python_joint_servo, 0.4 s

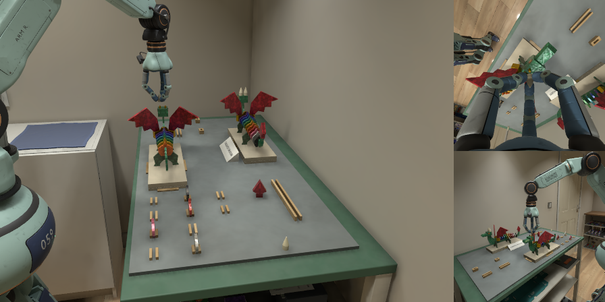R joints -54 33 80 -5 64 43, 340 456 210, 0 -1 -100, 97 22 0, 9, tips 0 -12 146, 12 7 146, -9 6 146. Torso joints 310. Base. Camera 425 -735 514, 11 91 -39, 99 -11 1
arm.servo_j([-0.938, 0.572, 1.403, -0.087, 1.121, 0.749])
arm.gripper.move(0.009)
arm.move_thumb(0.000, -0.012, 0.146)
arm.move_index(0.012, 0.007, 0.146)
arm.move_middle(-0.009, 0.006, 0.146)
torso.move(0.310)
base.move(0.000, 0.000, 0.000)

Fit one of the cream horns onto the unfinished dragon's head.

arm.servo_j([-0.948, 0.578, 1.400, -0.086, 1.119, 0.739])
arm.gripper.move(0.000)
arm.move_thumb(0.000, -0.005, 0.143)
arm.move_index(0.002, 0.002, 0.140)
arm.move_middle(0.000, 0.000, 0.140)
